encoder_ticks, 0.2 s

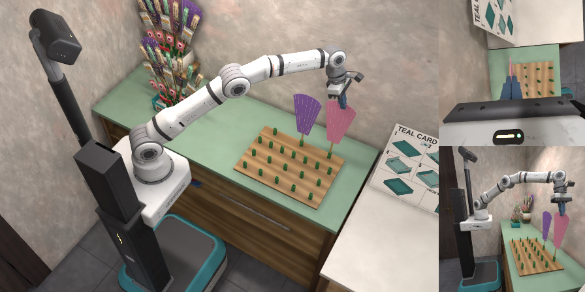R joints 41 55 41 -15 72 52, 602 -550 359, 0 -34 -94, -100 0 0, 0. Torso joints 594. Base. Camera -595 -819 1566, 50 37 -78, 54 -84 -5
2518,2669,2512,1873,2866,2641,0,594,0,0,2048

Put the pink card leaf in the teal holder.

2519,2656,2492,1871,2894,2625,0,594,0,0,2048
